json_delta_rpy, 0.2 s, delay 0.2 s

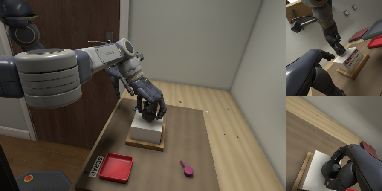R 592 -41 134, 0 0 -100, 90 -44 0, 54, tips 15 12 124, 23 81 126, 6 81 125, -10 40 66, -21 39 59. L 504 96 125, 38 -43 -82, -54 62 -57, 96, tips 15 12 123, 24 -104 125, 6 -106 125, -10 -40 66, -21 -39 60. Base. Camera 500 -583 514, 10 86 -49, 99 -7 8

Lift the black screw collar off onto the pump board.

{"right": {"position": {"x": 0.0, "y": 0.0, "z": 0.6}, "rotation": {"roll": -0.3, "pitch": 0.0, "yaw": -14.1}}, "left": {"position": {"x": 0.0, "y": 0.3, "z": -0.1}}}
